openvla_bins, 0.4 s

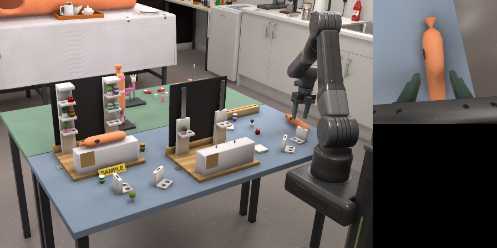R 556 -38 2108, -10 92 37, 94 -3 34, 54. Base. Camera 1607, 3 -92 -40

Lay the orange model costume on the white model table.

126 148 136 128 128 128 125 128 128 128
